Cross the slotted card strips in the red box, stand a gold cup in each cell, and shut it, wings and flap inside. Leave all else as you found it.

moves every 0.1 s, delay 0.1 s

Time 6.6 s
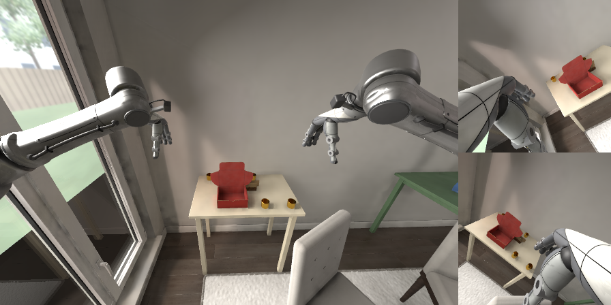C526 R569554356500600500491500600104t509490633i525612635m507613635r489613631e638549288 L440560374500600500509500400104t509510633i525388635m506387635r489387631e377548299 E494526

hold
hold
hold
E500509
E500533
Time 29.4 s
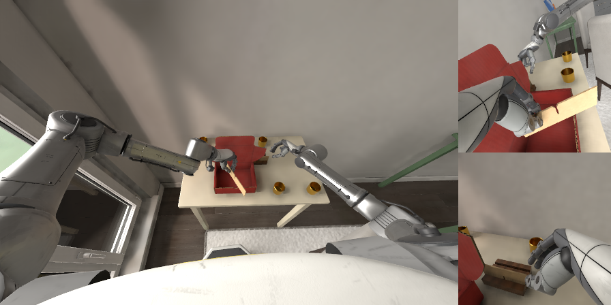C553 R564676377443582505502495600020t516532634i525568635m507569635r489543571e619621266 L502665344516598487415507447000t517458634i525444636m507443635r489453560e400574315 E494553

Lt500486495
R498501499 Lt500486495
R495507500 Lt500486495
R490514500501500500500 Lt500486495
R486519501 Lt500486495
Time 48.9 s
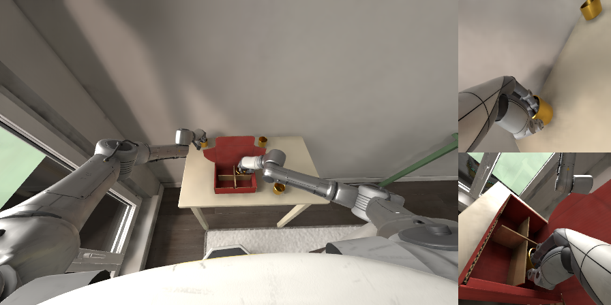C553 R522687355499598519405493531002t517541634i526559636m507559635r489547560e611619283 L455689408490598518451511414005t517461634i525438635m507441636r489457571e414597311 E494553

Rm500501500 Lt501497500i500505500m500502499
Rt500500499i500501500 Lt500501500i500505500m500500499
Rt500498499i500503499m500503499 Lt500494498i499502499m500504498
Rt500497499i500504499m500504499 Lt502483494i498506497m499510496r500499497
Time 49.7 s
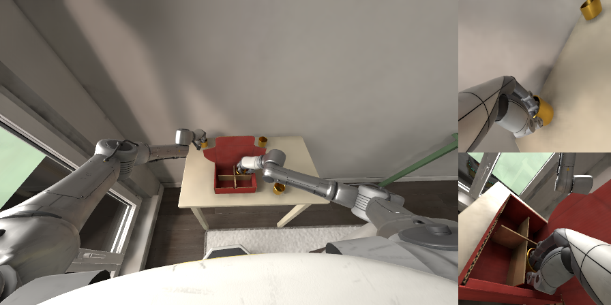C553 R523687355499598519405493531011t516537633i526565635m507564635r489546561e611619283 L455689408490598518451511414000t517458634i525443634m510444635r489456567e414597311 E494553

R497501500r500499506 Lt503474489r500500497
Rr500499506 Lt503474488m496514492r500499497
Lt503474488r500499497
Rr500499503 Lt503474489r500499497
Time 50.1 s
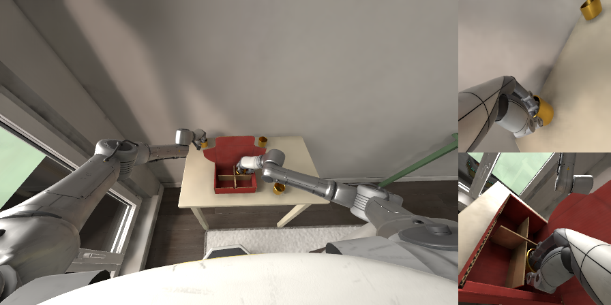C553 R522687355499598519405493531012t516536634i526565636m507565635r489544569e611620283 L455689408490598518451511414000t517458634i525443634m510444635r489455563e414597311 E494553

Lt503474489m496515492r500499498
Lt503474489i498510496
Lt503474488m498515492r500498499
L500500499t503473488m503513493
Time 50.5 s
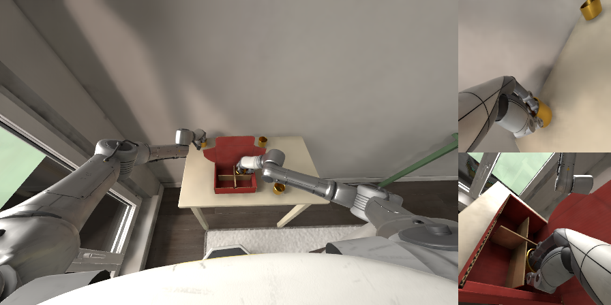C553 R522687355499598519405493531012t516536634i526565636m507565635r489544570e611620283 L455689408490598518451511414000t517459634i525442635m504444636r489454561e414597311 E494553

Lt503473488
Lt503474489m497514492
Lt503474489m496515492
Lt503474489
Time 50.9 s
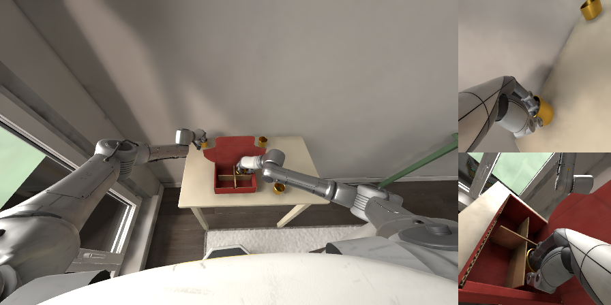C553 R522687355499598519405493531012t516536634i526565636m507565635r489544570e611620283 L455689408490598518451511414000t517458634i526443635m507443636r489453560e414597311 E494553

Lt503474489
R500496499 L500496499t503472488m503512493
R500489499 L500488499t503472488
R500478499t499496501i500504500m499504500 L498481491500502500500t503472487m504513492
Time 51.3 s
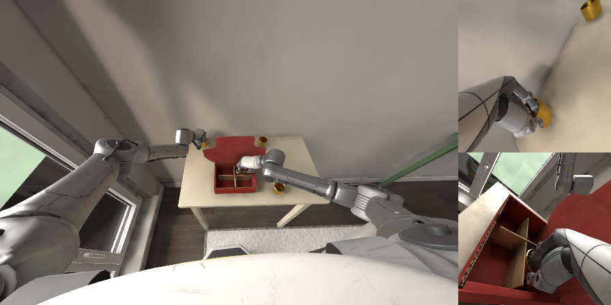C553 R522685355499598519405493531012t516536634i526565636m507565635r489544570e612619283 L455686408490598518451511414001t517460634i525442635m503443636r489453560e413595311 E494553

R502466497t499495501i500505500m499505500r500500501 L494479476500505501500t502472488m503514492
R512465490498502501500t499496500m500504500 L491481462500508500500t502474488e454471494
R526476480496503502500 L489484452499511500500t502475489m496515492e452474488
R538490474494504503500 L489487447499512500500t502475489m495515491e454477483
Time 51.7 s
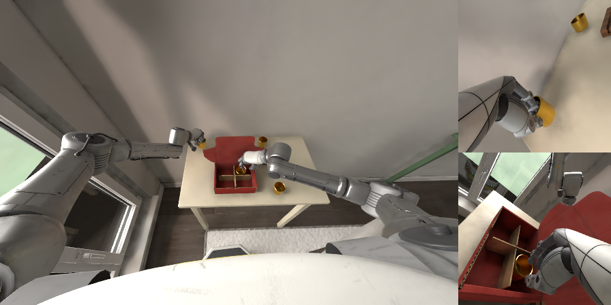C553 R528672351498599517406492533021t515532634i526569636m507570635r489544571e620613281 L452678395491598519442510419000t517458633i526443635m509443636r489453560e395586307 E494553

R545498475494505503500 L491488446499512500500t502475489
R547505477494505503500 L493488446498511500500t502475489
R547509478495504503500 L495487447498510500500t502475489
R547510479495504503500 L498486448499510500500t502475489m495516491
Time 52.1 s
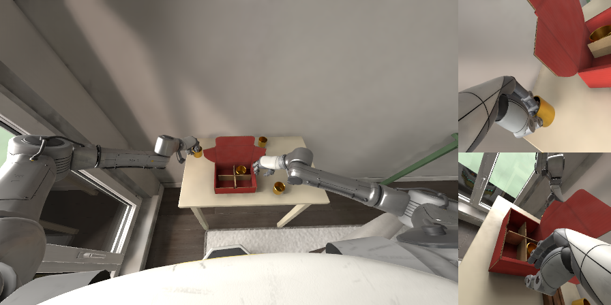C553 R546673341494599509409491540022t515532634i526569636m507570635r489544571e634603270 L449672374493598520430509429000t517458633i526443635m510443636r489453560e378579299 E494553

R546510479495504503500 L502485448499511500500t502475489
R545509479495504503500 L511484450498512500500t502475489
R543508479495504503500 L522485455498512500500t502474489
R536506482496503502500 L534488465498512500500t503474489i497509496e506481513
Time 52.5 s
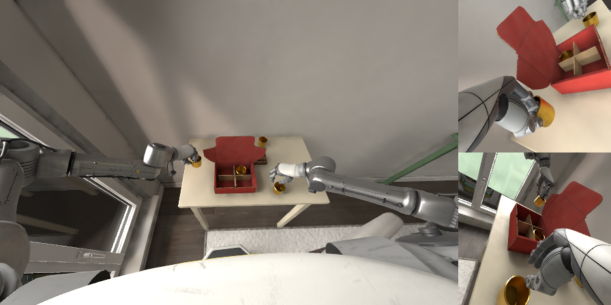C553 R565676333490599503412489546022t515532634i526569636m507570635r489544571e644589263 L454665354496598520420509441000t517458634i526443635m510443636r489453560e371573294 E494553

R525505487497502501500 L544492478499512500500t503475489e518484524
R514503493 L550497491499512500500t503475489m495516490
R506501497499501500500 L552501502499511500500t503475489
L551503509499509500500t503475489i499510496
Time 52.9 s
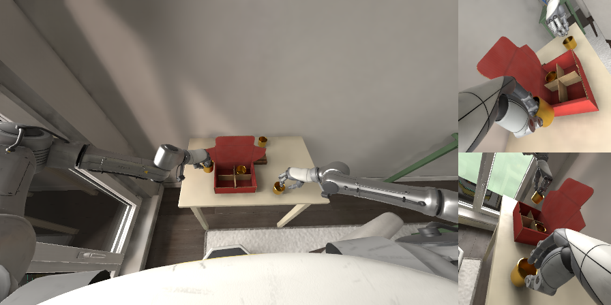C553 R572677329489599501413490548022t515532634i526569636m507570635r489544571e646583262 L473663349499598520411508455000t517458634i524442635m509443635r489453560e381571304 E494553

L548504511499508500500t503475489
L540504510500507500500t503475489
L528503507500505500500t503475489i498509496m496517490
L515501504t503475489
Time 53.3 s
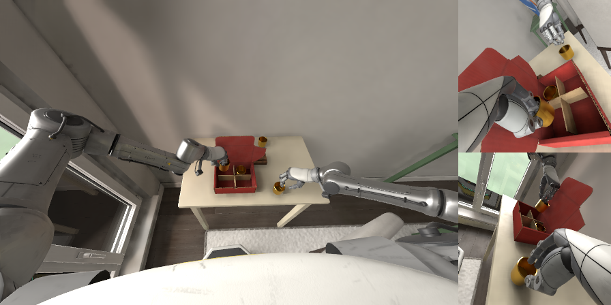C553 R572677328489599501413490548022t515532634i526569636m507570635r489544571e646583261 L490665353500598518407507464000t517458634i526443635m508443635r489453560e396572314 E494553

L505500501t503475489
Lt503475489m499516491
Lt503475489
R499501499 Lt503475489
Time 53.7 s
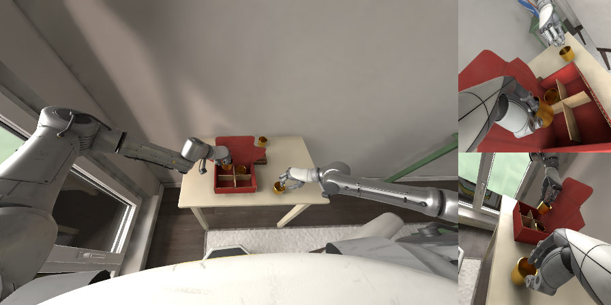C553 R572677328489599501413490548022t515532634i526569636m507570635r489544571e646583261 L492665354500598518407507464000t517458634i525442635m505443635r489453560e398572315 E494553

Lt503474489m501515492
Lt503474489
R499501499 Lt503474489m502514492
R498501499 Lt503473488
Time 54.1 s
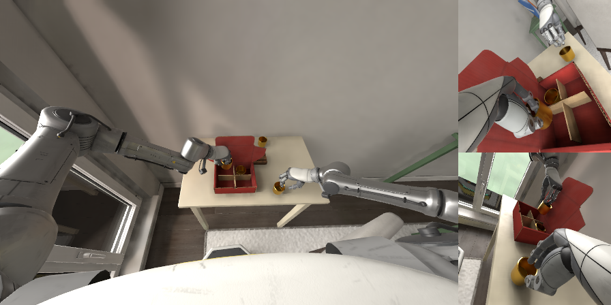C553 R572677328489599501413490548022t515532634i526569636m507570635r489544571e646583261 L492665354500598518407507464000t517459634i525442635m502444635r489453560e397572315 E494553

Lt502473488
Lt502473488
Lt502473488i498511496
R500501499 L500501499501501500500t501473489
R500507499 L501507498t501473488
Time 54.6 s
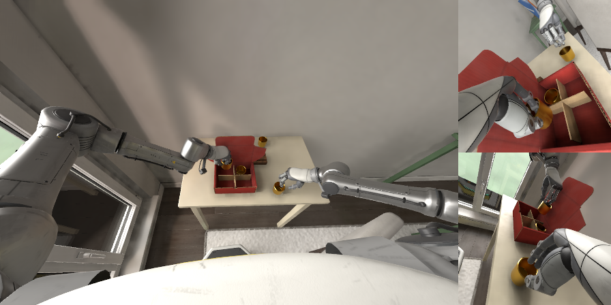C553 R572678328489599501413490548022t515532634i526569636m507570635r489544571e646583261 L492665354500598519407507464000t517459634i525441635m502444635r489453560e397572315 E494553

R500513499 L501515497t501473488i498511495
R499519499 L500523497t501473488m504515491
R499521500 L500528497t500474488
R499519499 L499531498t500474488i499512495e506520496
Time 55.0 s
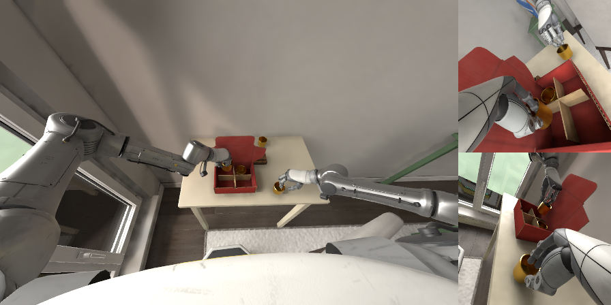C553 R572683329489599501413490548022t515532634i526569636m507570635r489544571e644587263 L493672354500598519407507465000t517459634i524441635m502444635r489453560e399580313 E494553

R499515499t500502500i500497500m500498500 L499530499t499474488
R500509499500500500500t501505500i500494500m500495500 L499526499t499474489
Ri500494500m500495500 L499520498t499473488i498511495
Rt501504500i500493500m500494500 L499514499t499473488
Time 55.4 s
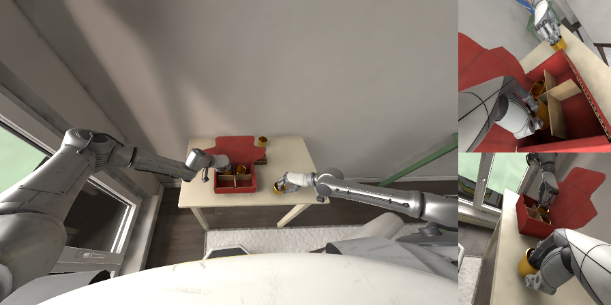C553 R572689329488599500413490548015t516535634i526565636m507566636r489544571e643589263 L492683353500598519407507465000t517460634i525442635m502444635r489453560e401589310 E494553

Rt501504500i500493500m500494500 L499510499t499480492i499508497m504514492
R499500499t501504500i500493499m500494499 L500506499t499493498i500503499m502504498
Rt501504500i500494499m500494499 Lt500501500i501500500m500499500
Rt500501500i499498500m500499500 Li500499500
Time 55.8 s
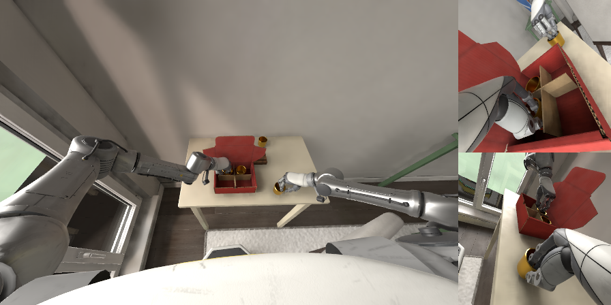C553 R572688329488599500413490548004t517539634i526558636m507560635r489544571e643589263 L493687353500598519407507465001t517461634i524442635m502444635r489453560e402592309 E494553

Rt501511496i498494498m499496498r500500498 Li500499500m499499500
Rt502522491i497489495m499491495r500500497 L499500499t500500499i500499500m499499500
Rt503528488i497486494m499488493r500500497 Lt500502500i500496500m500495500r500501502
Rt503526489r500500497 Lt500502500i500496500m500494500
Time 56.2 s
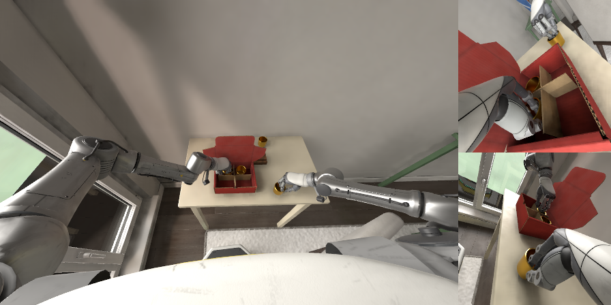C553 R572688329488599500413490548000t517541634i526557636m507558635r489544569e643589263 L493687353500598519407507465006t516463634i525440635m501442636r489453560e402592309 E494553

Rt503526489i496486494m498488494r500500497 Lt500502500
Rt503526488r500500497 L500500500t500501500m501499500r500501502
Rt503527488r500500497 L501500500t500499500i501500500m502500500r500502505
Rt503527488r500501497 Li501500500m503499500r500501506
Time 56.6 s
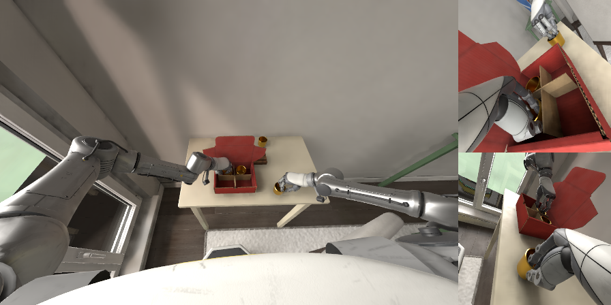C553 R572688329488599500413490548000t517541634i527556636m506558635r489544565e643589263 L493686354500598519407507465012t516465634i525436635m502437636r489455563e402592309 E494553

Rt503526489r500501497 Lm503499500r500501505
Rt503527488r500501497 L500501499
Rt502527488r500501498
Rt502527488r500501499
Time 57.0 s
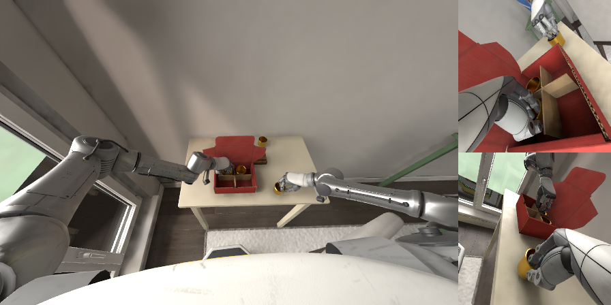C553 R572688329488599500413490548000t517541634i526556636m506558635r489545561e643589263 L493687354500598519407507465012t516464634i526436635m505436636r489456569e402592309 E494553

Rt502527488r500502499
Rt502527488i495486494
Rt502527488
Rt502526488i496485493
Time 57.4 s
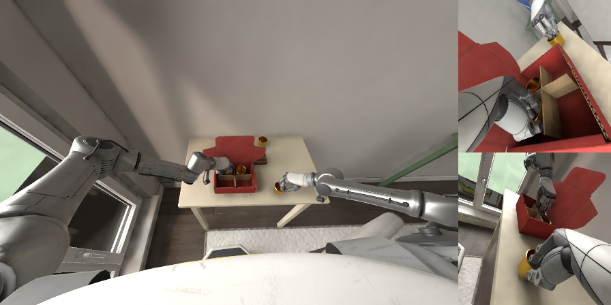C553 R572688329488599500413490548000t517541634i524557636m505557635r489547560e643589263 L493687354500598519407507465012t516464634i526436635m505436636r489456569e402592309 E494553

Rt502526489i498484493m500490495
Rt501526489
R499500499t501526489
R499495499t501526488 L499496499
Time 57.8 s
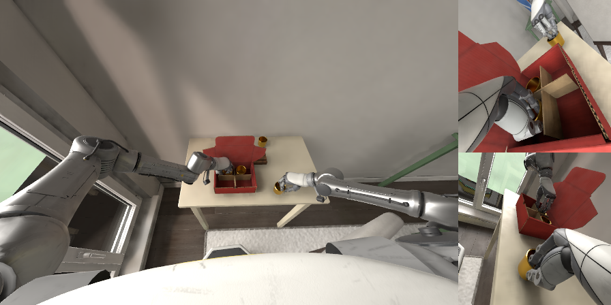C553 R572688329488599500413490548000t517541634i525557636m506557635r489547560e643589263 L493687354500598519407507465012t516464634i526436635m505436636r489456569e402592309 E494553

R499487499t501526488 L499488499
R494477500t501526488 L497477498500499499500t499503500i500496500m501496500
R484467501t501526488 L494466497500498499500t499506500i500492500m501493500r500500501
R472463503t501526489 L485464493501494497500t499506500r500500502
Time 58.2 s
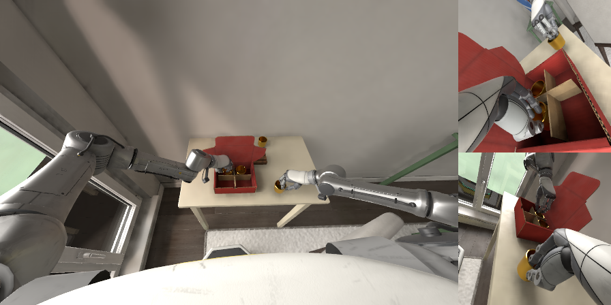C553 R569679329489599500413490548000t517541633i525557636m506557635r489547560e645586262 L492677353501598519407508464018t516467634i526432635m506432635r489456569e398585311 E494553

R463463505t500526489 L473471489501488495500i500496500m501496500
R456468505500500499500t500526489 L464480487502484493500e456502470
R452472505t500526489 L461483489502483492500
R450479506500500499500t500526489 L461485492502483492500
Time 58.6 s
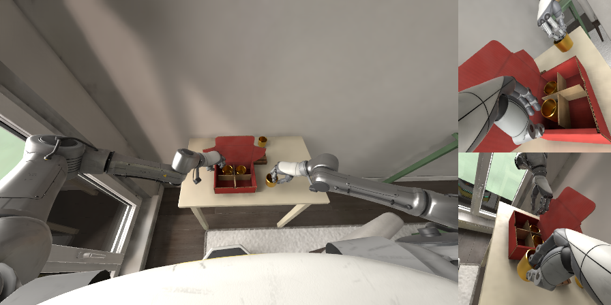C553 R552666332490599500413491548000t517541634i525557636m506557635r489547560e642593264 L480667349505597522417517446025t515470634i526428635m507428636r489456571e382585300 E494553

R449486507t500526489 L460487496503483493500
R448494507t500526488 L460488499503483493500
R449502506499500500500t500526488 L459488501503483492500
R457506504t499526489 L458488502503483492500e474500464
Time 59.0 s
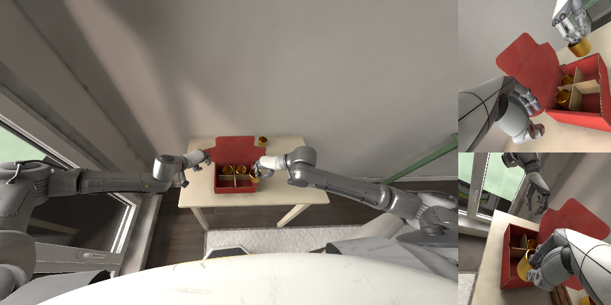C553 R531663335491600499413492548000t517541633i525557636m506557635r489547560e629607273 L464660349510596527435527429025t515470634i526428635m507428636r489456571e368589283 E494553

R470507502t499526489 L458488502502483493500e477497467
R483505501501500500500t499526489 L460488502502483493500e480498468
R494503499t499526489 L462489501503483493500e483499469
Rt499526489 L469490500503486494500e486497475
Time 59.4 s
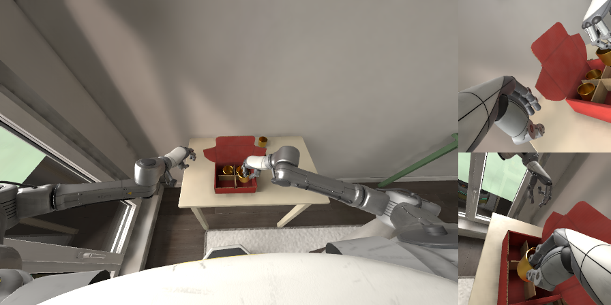C553 R523664336491600499413493548000t517541634i525557636m506557635r489547560e623613277 L448654350513594533457535417025t515470634i526428635m507428636r489456571e360590269 E494553

Rt499526489 L477493499502490496500e491497483
Rt499526489 L487497500501494498500
Rt499526489 L494499500
Rt498526489
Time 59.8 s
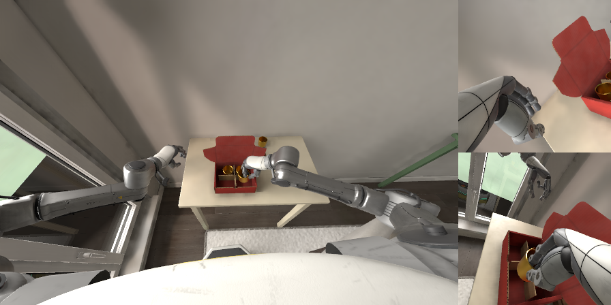C553 R523664336491600499413493548000t517541634i525557636m506557635r489547560e623613277 L441652351513593535467538414025t515470634i526428635m507428636r489456571e358589264 E494553

Rt498526489
Rt498526489
Rt498526489
Rt498526489 L501501499
R501501499t498526489
Rt498526489 L501501499
Rt497526489
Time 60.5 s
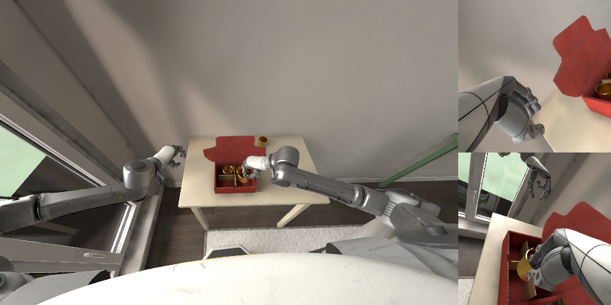C553 R523664336491600499413493548000t517541634i525557636m506557635r489547560e623613276 L441652351513593535467538414025t515470634i526428635m507428636r489456571e358590263 E494553

Rt497526489
Rt497526489
R500501499t497526489
R501507499t497526489
R501515499500499499500t497526489
R501523498t497526489
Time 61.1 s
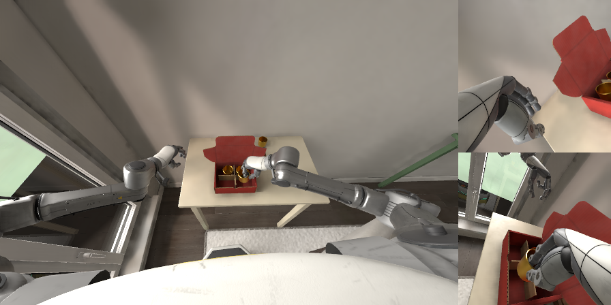C553 R523666336491600499413493548000t517541634i525557636m506557635r489547560e623614276 L441652351513593535467538414025t515470634i526428635m507428636r489456571e358590263 E494553

R501528499500500500500t496526489
R501531499t496526489
R500529499t496526489
R500525499t496526489
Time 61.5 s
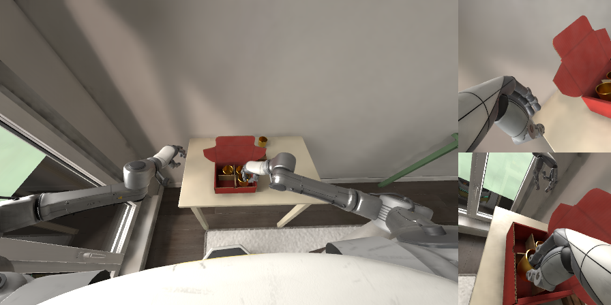C553 R523678336491600498412493548000t517541634i525557636m506557635r489547560e620618274 L441652351513593535467538414025t515470634i526428635m507428636r489456571e358590263 E494553

R501520499t496526489
R500514499t496526489
R500510499t497519492i497488495m500492496
Rt499507498i499496499m500497499
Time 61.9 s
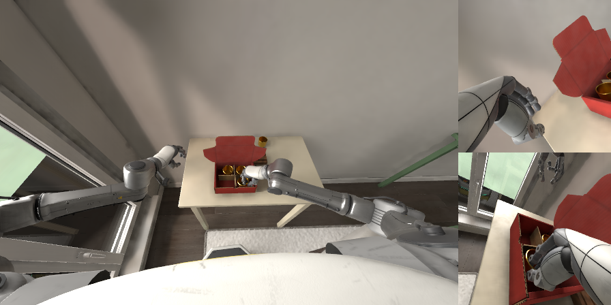C553 R523685335491600499412493548000t517541634i525557636m506557635r489547560e618621273 L441652351513593535467538414025t515470634i526428635m507428636r489456571e358590263 E494553

R500503500t500499500i500501500m500501500
R500501500
Ri500501500
Rt500500499i500501500m500501500
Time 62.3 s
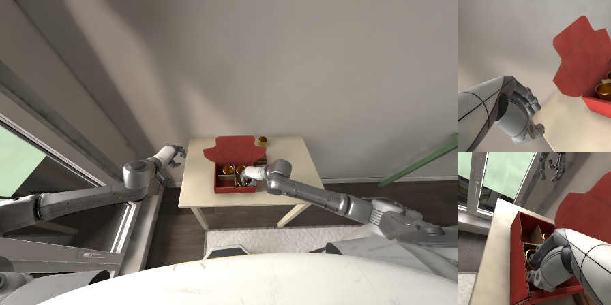C553 R523686336492600499412493548004t517539634i526558636m506559635r489547560e617621273 L441652351513593535467538414025t515470634i526428635m507428636r489456571e358590263 E494553

Rt500498500i500503500m500503500
Rt499496500i500505500m499504500
Ri500504500
Rt500499500i500501500
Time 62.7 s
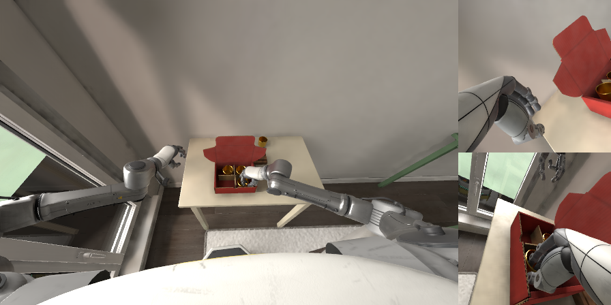C553 R523686336492600499412493548011t516536634i525562636m505562635r489547560e617621273 L441652351513593535467538414025t515470634i526428635m507428636r489456571e358590263 E494553

Ri500501500m501501500r500498503
R499500500t500501500i500502499r500497507
Rm501501500r500497507
R499501500i500501500r500499506
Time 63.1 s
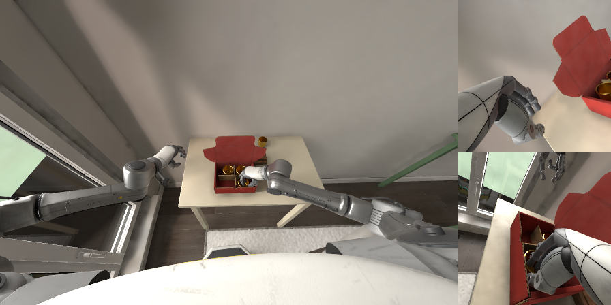C553 R523686336492600499412493548012t516535634i525564635m506564635r489544565e617621273 L441652351513593535467538414025t515470634i526428635m507428636r489456571e358590263 E494553

Rt500501500
hold
R500500499
hold
Rt500501500
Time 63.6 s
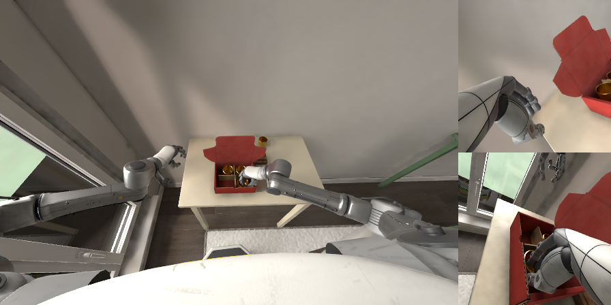C553 R523686336492600499412493548013t516536634i525565636m506564636r489544569e617621273 L441652351513593535467538414025t515470634i526428635m507428636r489456571e358590263 E494553

R500496499
R500488499
R504477501t499497500i500504500m500504500r500500501
R511467502500501500500t499495500i500505500m501505500
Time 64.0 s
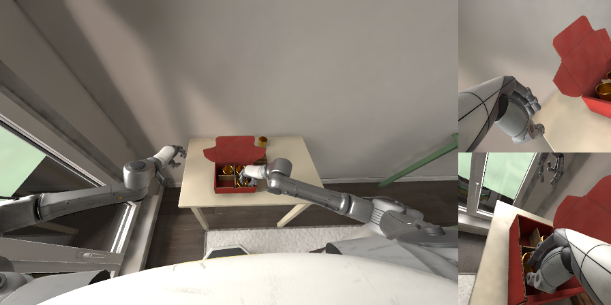C553 R523681336491600499413493548013t516536634i525565636m506565635r489544570e619619274 L441652351513593535467538414025t515470634i526428635m507428636r489456571e358590263 E494553

R524468506500504500500r500500502
R539479510500506500500
R549489514500508501500m500501500
R552493517500509501500
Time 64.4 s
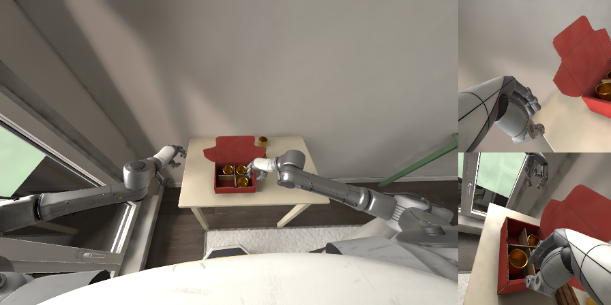C553 R537671340491600500417493555022t515531634i525570636m507569636r489544571e629609271 L441652351513593535467538414025t515470634i526428635m507428636r489456571e358590263 E494553

R550496521500509500500
R548499527500510500500
R541502534501511500500
R533506541501511500500
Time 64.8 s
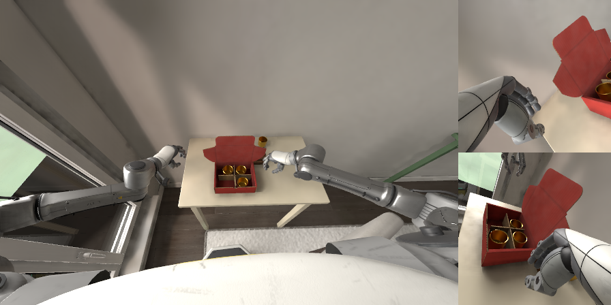C553 R555670349490600501424492565022t515531634i525570636m507570636r489544571e635602270 L441652351513593535467538414025t515470634i526428635m507428636r489456571e358590264 E494553

R522509546501510500500 L500501499
R511510550501509500500
R503510552501509500500
R497510553501508500500
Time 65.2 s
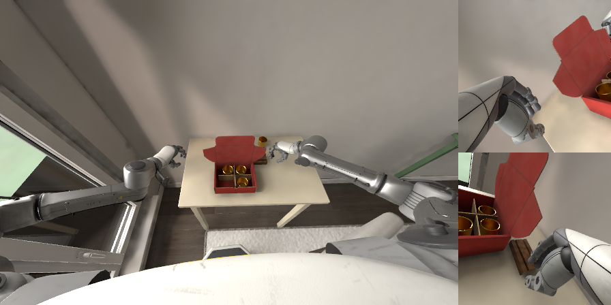C553 R563674372490599503435491576022t515531634i525570636m507570636r489544571e629603280 L441652351513593535467538414025t515470634i526428635m507428636r489456571e358590263 E494553

R494508554501507499500
R492506554501507499500
R492505552502507500500
R492504550502507500500
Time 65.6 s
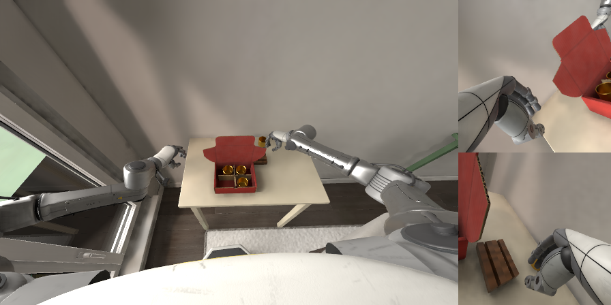C553 R561676395489599504443490582022t515531634i525570636m507570636r489544571e616606295 L442652350513593535467538414025t515470634i526428635m507428636r489456571e358590263 E494553

R493503543501506499500
R495502531501504499500
R497501517
R498500506
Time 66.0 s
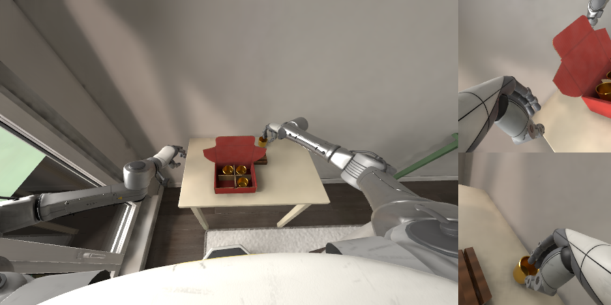C553 R560677408490599505448490585022t515531634i525570636m507570636r489544571e605606304 L442652350513593535467538414025t515470634i526428635m507428636r489456571e358590263 E494553

hold
hold
hold
hold
hold
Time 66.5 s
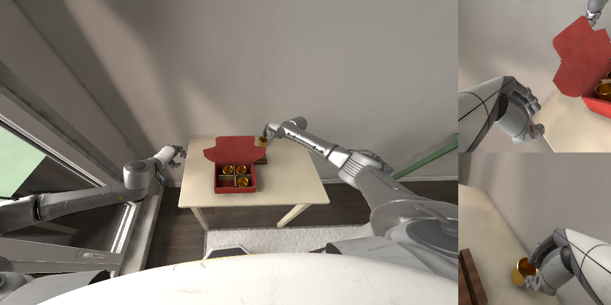C553 R560677409490599506448490585022t515531634i525570636m507570636r489544571e604606305 L442652350513593535467538414025t515470634i526428635m507428636r489456571e358590263 E494553

R499501500
hold
hold
hold
R501507499
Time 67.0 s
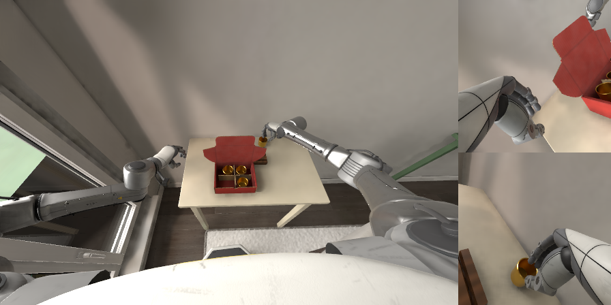C553 R559677409490599506448490585022t515531634i525570636m507570636r489544571e604606305 L442652350513593535467538414025t515470634i526428635m507428636r489456571e358590263 E494553

R501514498
R500520498500501500500
R500521499
R500520499
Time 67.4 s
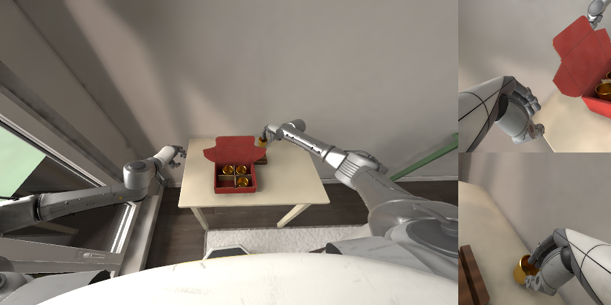C553 R559683409490599506449490585022t515531634i525570636m507570636r489544571e600608306 L442652350513593535467538414025t515470634i526428635m507428636r489456571e358590263 E494553

R500515499
R501509499
hold
hold
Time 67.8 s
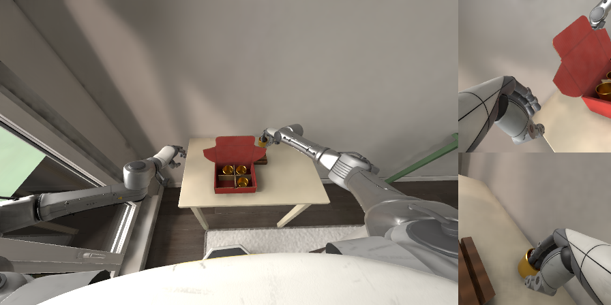C553 R560688409490599506449490585022t515531634i525570636m507570636r489544571e598610306 L442652350513593535467538414025t515470634i526428635m507428636r489456571e358590263 E494553

Rt500501500i500497500m500498500
R500500499t501505500i500494500m500494500
Ri500494500
Rt501504500i500494499m500494499
